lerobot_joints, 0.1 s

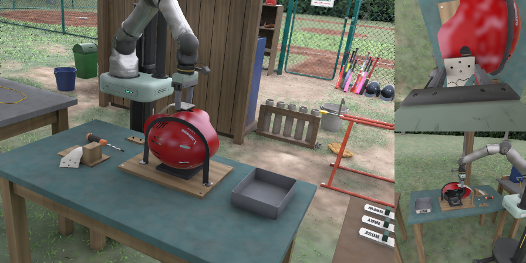R joints -67 45 -11 75 9 61 146, 349 542 243, 0 0 -100, 100 -3 0, 68. Torso joints 538. Base. Camera 1489 1198 656, -83 -43 -37, -49 87 8
{"j1.pos": -67.1, "j2.pos": 44.9, "j3.pos": -11.3, "j4.pos": 75.4, "j5.pos": 9.2, "j6.pos": 60.5, "j7.pos": 146.0, "grip.pos": 62, "t1.pos": 538.0, "forward.pos": 0.0, "left.pos": 0.0, "turn_left.pos": 0.0}

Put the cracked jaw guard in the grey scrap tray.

{"j1.pos": -67.2, "j2.pos": 43.9, "j3.pos": -11.6, "j4.pos": 74.5, "j5.pos": 9.0, "j6.pos": 62.4, "j7.pos": 146.2, "grip.pos": 52, "t1.pos": 538.0, "forward.pos": 0.0, "left.pos": -0.2, "turn_left.pos": 0.0}
